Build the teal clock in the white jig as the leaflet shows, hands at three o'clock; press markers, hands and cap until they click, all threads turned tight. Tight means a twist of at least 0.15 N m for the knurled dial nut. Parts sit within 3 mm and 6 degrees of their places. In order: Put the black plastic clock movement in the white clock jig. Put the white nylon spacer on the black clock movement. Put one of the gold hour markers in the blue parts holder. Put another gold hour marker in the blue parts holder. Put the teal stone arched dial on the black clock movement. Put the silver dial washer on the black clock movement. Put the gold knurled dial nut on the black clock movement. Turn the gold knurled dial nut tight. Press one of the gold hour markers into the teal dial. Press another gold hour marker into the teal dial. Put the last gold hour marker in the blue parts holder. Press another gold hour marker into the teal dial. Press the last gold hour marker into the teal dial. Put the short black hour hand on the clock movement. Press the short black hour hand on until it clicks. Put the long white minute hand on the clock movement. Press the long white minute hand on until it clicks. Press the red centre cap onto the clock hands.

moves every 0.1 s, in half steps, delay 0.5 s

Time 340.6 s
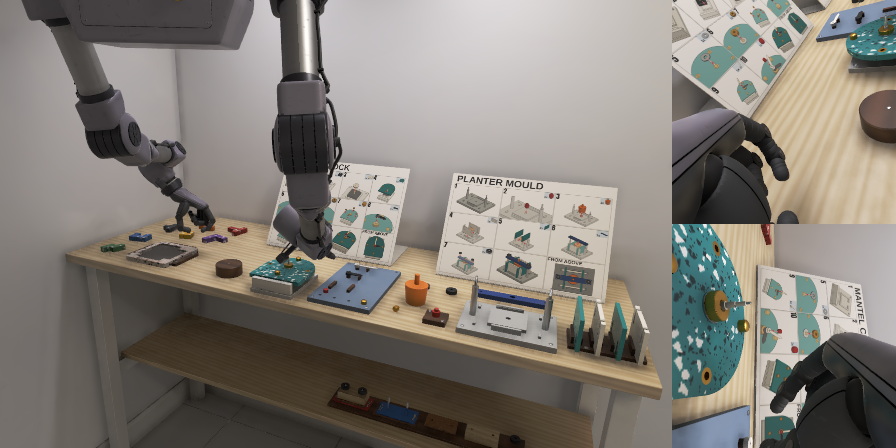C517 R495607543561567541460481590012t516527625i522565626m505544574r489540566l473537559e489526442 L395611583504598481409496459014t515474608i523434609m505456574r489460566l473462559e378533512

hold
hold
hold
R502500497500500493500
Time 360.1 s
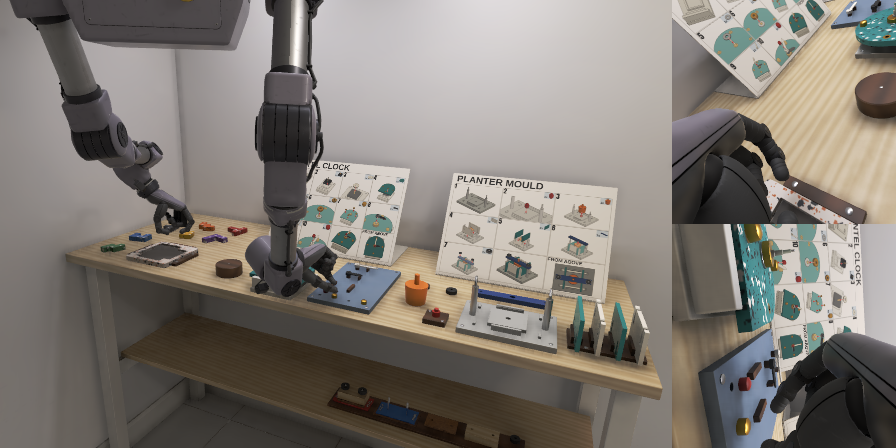C517 R501617511574566514505475597012t515528624i522565625m505543574r489540566l473538559e481523440 L388611580505598481412496452014t515474608i523434609m505456574r489460566l473462559e376533508

B491490446
B490489440
B490488434
B489488430
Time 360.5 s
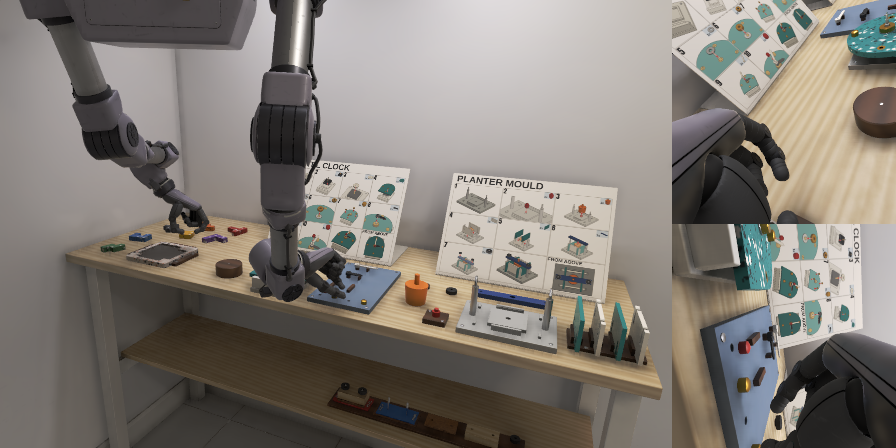C517 R507617502575566506514475596012t515528624i522565625m505543574r489540566l473538559e480523433 L401611582503598481408496462014t515474608i523434609m505456574r489460566l473462559e382533511

B488487425
B487486422
B487486421
B487486418
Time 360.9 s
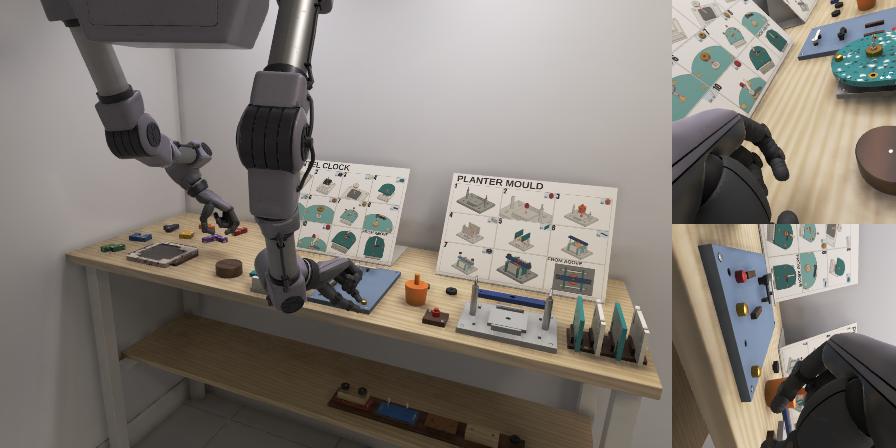C517 R517617480575566491533475591012t515528624i522565625m505543574r489540566l473538559e476523420 L429611580499598481402496481014t515474608i523434609m505456574r489460566l473462559e394533514

B487485416
B486485415
B486485415
B486485417
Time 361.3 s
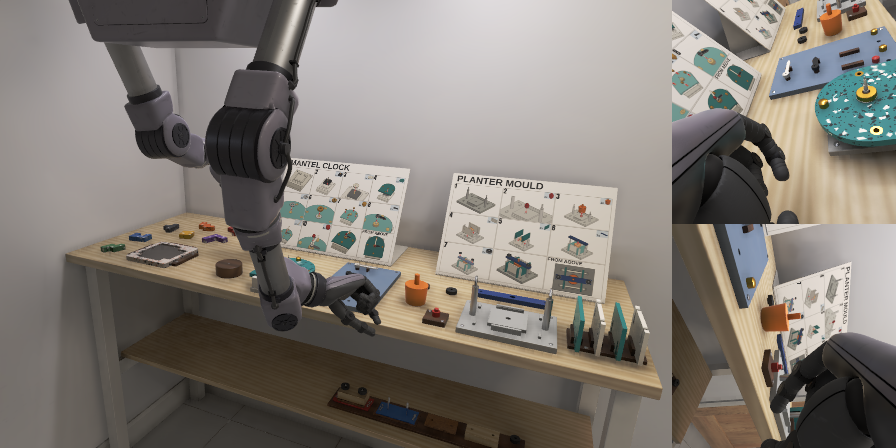C517 R522617457571566476551475582012t515528624i522565625m505543574r489540566l473538559e469523405 L456611573495598481400496502014t515474608i523434609m505456574r489460566l473462559e411533515

R499500502 B487486421
B488487424
B488487425
B489488430
